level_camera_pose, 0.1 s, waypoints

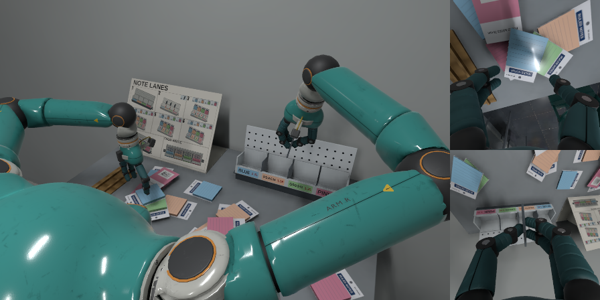R 174 414 683, -8 92 39, -92 -22 33, 0, tips 0 -9 144, 12 6 146, -12 6 146. L -278 598 746, 2 100 0, 68 -1 -74, 82, tips 0 50 146, 12 -49 147, -12 -49 147. Base. Camera 690, 0 54 84, 100 1 0
R543603421492592539408478533000t500500500i500500500m500500500 L431650436502600500568499426082t500500500i500500500m500500500 B500500500

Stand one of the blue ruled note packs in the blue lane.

R567620429510594531409496541000t500519490i500486493m500485493 L429655436499600500565501424082
